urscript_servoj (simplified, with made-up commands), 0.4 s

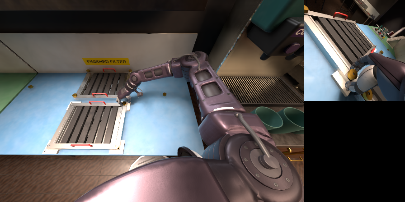R joints 85 27 -112 84 116 -34 -45, 495 10 47, 0 1 -100, 9 100 1, 31, tips 14 21 104, 22 64 106, 7 67 107, -8 34 55, -18 33 50. Torso joints 663. Base. Head -20 56. Camera 115 -24 573, 53 -19 -83, -34 -94 0
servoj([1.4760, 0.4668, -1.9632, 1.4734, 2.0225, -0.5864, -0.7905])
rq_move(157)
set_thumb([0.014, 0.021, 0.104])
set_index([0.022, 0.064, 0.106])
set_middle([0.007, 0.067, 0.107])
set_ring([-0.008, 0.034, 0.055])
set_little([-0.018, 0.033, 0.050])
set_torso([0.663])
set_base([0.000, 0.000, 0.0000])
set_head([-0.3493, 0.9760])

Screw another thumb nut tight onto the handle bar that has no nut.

servoj([1.4814, 0.3861, -1.9762, 1.4434, 1.9853, -0.5594, -0.7066])
rq_move(179)
set_index([0.019, 0.057, 0.105])
set_middle([0.005, 0.058, 0.105])
set_ring([-0.008, 0.034, 0.056])
set_torso([0.664])
set_base([0.000, 0.000, -0.0013])
set_head([-0.3467, 0.9749])
